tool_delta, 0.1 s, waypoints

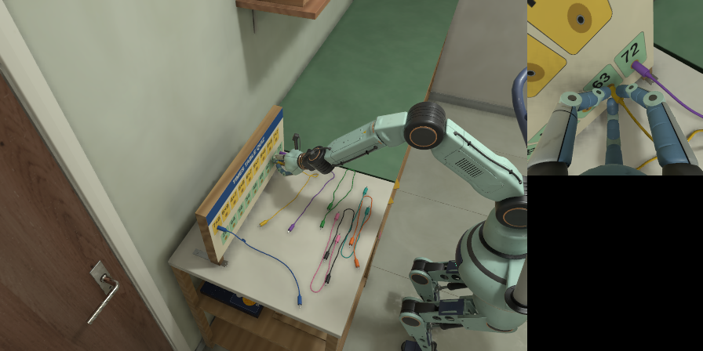R -5 1106 1082, -56 60 57, 73 68 0, 10, tips 0 -16 146, 13 2 146, -10 1 144. Base. Camera 1198, -4 73 68, 100 6 0

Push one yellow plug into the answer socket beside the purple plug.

R500500501500501501513t500496500i508504499m492504499 B500500500
